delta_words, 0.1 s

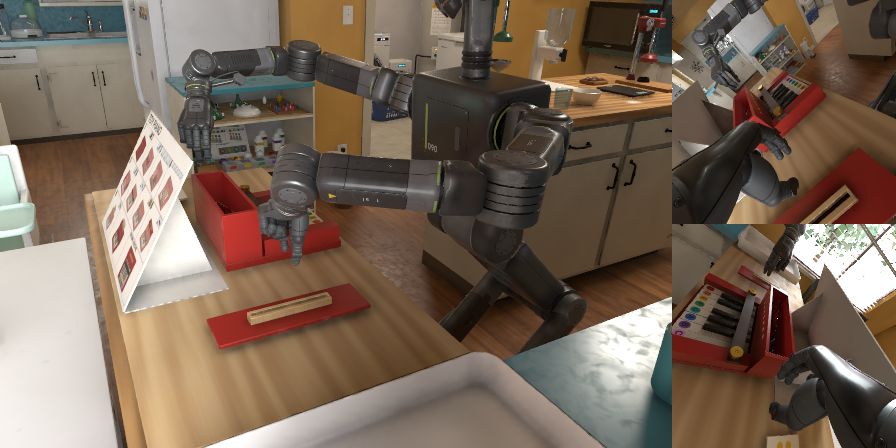R -320 400 1262, 0 100 0, 7 0 -100, 34, tips 15 22 124, 23 71 125, 6 71 125, -10 40 66, -22 39 60. L -75 445 843, -2 100 7, 30 8 -95, 34, tips 16 -23 124, 24 -72 126, 7 -72 126, -10 -40 66, -22 -39 59. Base. Camera 1416, 0 42 91, 100 -1 0

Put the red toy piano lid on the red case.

R left 35 down 13 away 18 cw 15t500500500i500500500m500500500r500500500l500500500 L right 1 down 21 near 51 ccw 8 tipleft 1 open 1t500500500i500500500m500500500r500500500l500500500 B500500500
